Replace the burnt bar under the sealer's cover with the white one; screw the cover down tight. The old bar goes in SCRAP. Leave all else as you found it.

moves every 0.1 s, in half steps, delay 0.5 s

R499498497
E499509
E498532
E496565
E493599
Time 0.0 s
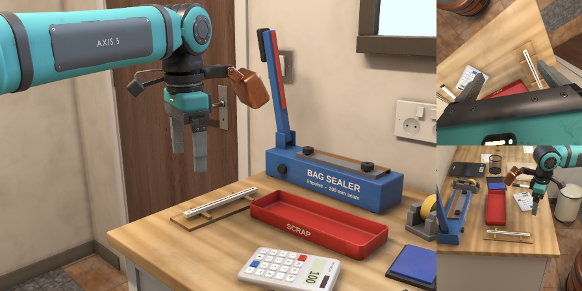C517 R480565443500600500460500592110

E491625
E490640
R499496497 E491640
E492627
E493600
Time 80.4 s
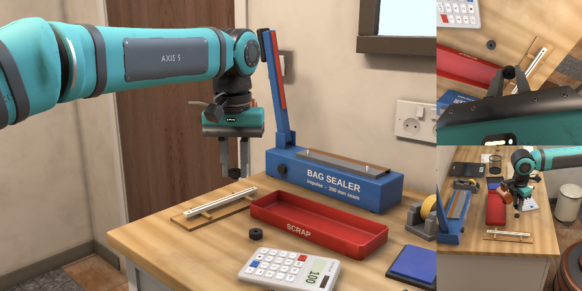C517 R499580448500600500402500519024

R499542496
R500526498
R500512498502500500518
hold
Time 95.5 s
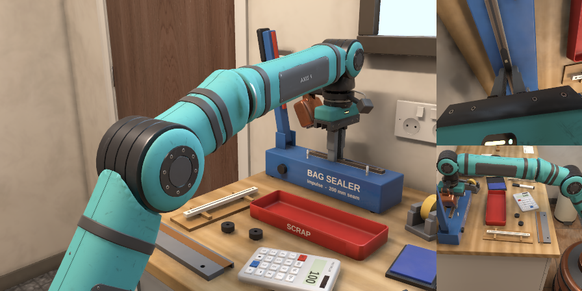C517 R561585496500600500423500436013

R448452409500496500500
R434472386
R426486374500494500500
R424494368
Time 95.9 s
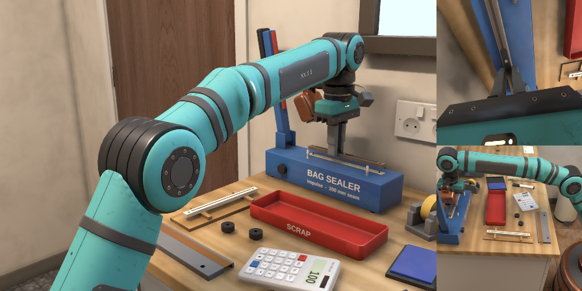C517 R560579496500600500423500436013

R425498368500494500500
R429496375
R433496386500494500500
R446496407
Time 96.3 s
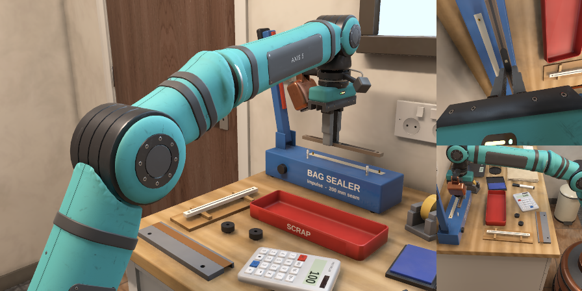C517 R553572482500600500425500434013

R459498429
R475498457
R487498476
hold
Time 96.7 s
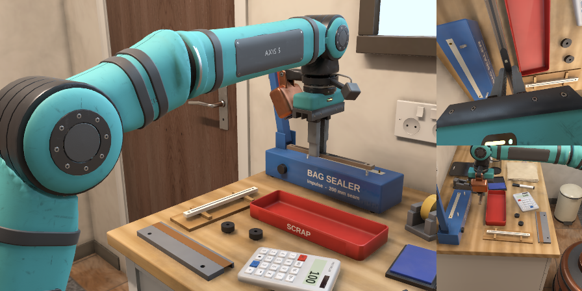C517 R540572460500600501427500432013

R497496494
hold
hold
R497516497
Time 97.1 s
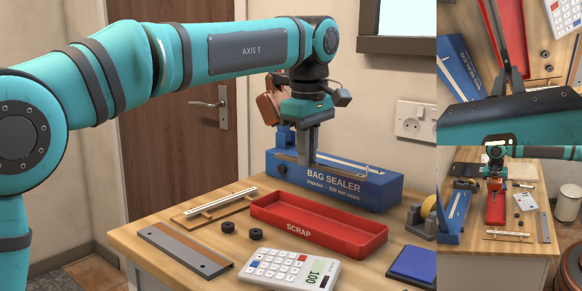C517 R535572451500600500428500431013

R499538499
R500568497
R500588497
R498600496
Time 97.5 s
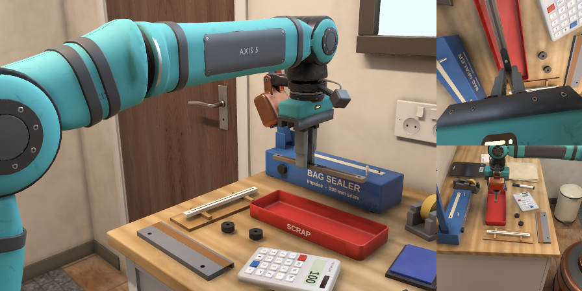C517 R535572451500600500428500431013

R497602494
R497590497501498501500
R497572497
R498552496
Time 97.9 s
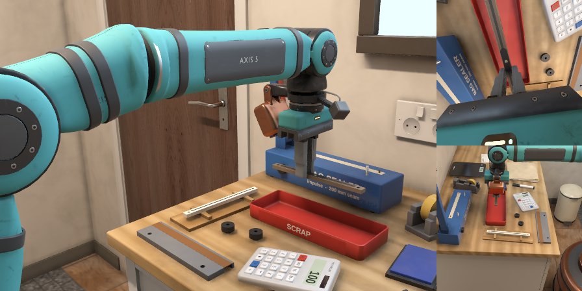C517 R535581451500600500428500431013

R499538496
R500522497
R500512497500500500517
hold
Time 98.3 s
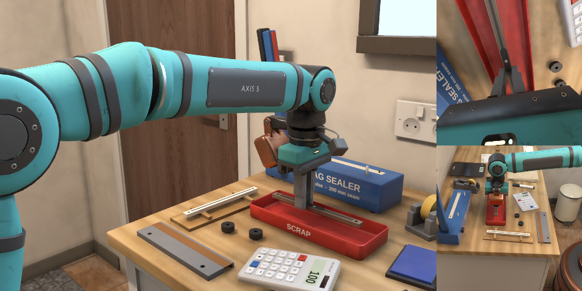C517 R534596451499600500428500431013

hold
hold
hold
hold
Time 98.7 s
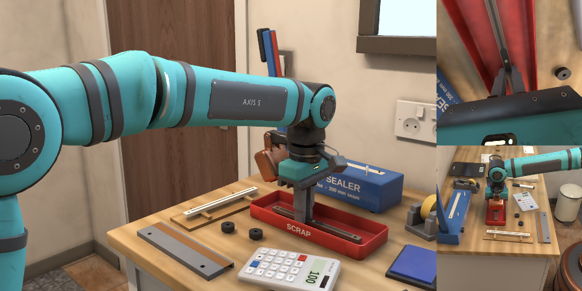C517 R534601451499600501428500430014

R499478499
R499456499
R499426499
R497406497
R490384499501492499500
R476376505500478500500
